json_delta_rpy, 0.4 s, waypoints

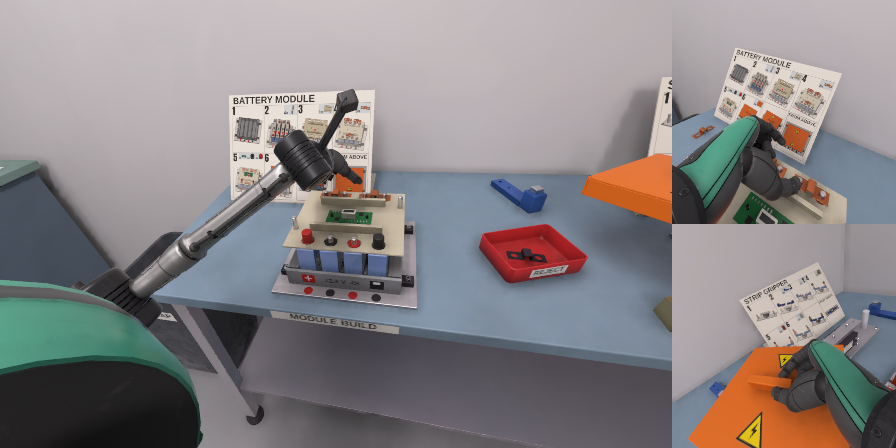R 760 -216 206, 38 70 -61, 87 -49 -2, 5, tips 16 33 125, 16 61 125, 6 45 63, -10 43 56, -22 42 51. L 584 359 170, 70 -19 -69, -36 -93 -10, 35, tips 15 -12 124, 15 -81 126, 6 -43 74, -10 -41 66, -22 -39 60. Base. Head 35 30. Camera 137 52 445, 63 49 -60, 57 -82 -8

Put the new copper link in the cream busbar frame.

{"right": {"position": {"x": -0.4, "y": -0.1, "z": 0.1}, "grip": 0.00, "thumb": {"thumb_x": 0.8, "thumb_y": 11.5, "thumb_z": -3.2}, "index": {"index_x": 1.8, "index_y": -11.7, "index_z": -3.9}, "middle": {"middle_x": 0.0, "middle_y": 0.1, "middle_z": 0.0}, "ring": {"ring_x": -0.3, "ring_y": -0.6, "ring_z": 0.4}, "little": {"little_x": 0.7, "little_y": -0.7, "little_z": 0.3}}, "left": {"position": {"x": -44.0, "y": 149.4, "z": -7.6}, "rotation": {"roll": 0.5, "pitch": 3.3, "yaw": 20.0}, "grip": 0.37, "thumb": {"thumb_x": 0.1, "thumb_y": -0.1, "thumb_z": 0.0}, "index": {"index_x": 0.0, "index_y": -0.2, "index_z": 0.0}, "middle": {"middle_x": -0.2, "middle_y": 0.1, "middle_z": -0.6}, "little": {"little_x": 0.7, "little_y": -0.1, "little_z": -0.6}}, "base": {"forward": 0.0, "left": -0.2, "turn_left": 0.0}}
